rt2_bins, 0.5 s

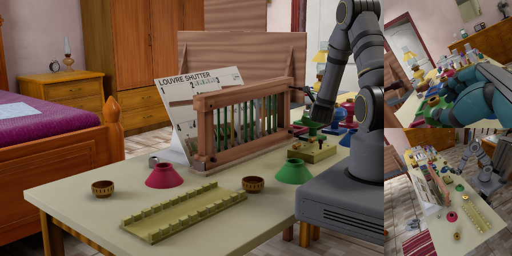R 406 -369 166, 85 -47 -25, -45 -88 14, 18, tips 12 24 105, 20 55 105, 6 55 105. Base. Camera -262 1007 479, 64 -72 -25, -75 -66 -3

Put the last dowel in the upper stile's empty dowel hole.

0 113 142 113 173 166 84 196 128 128 128 128 128 128 128 128 128 128 128 128
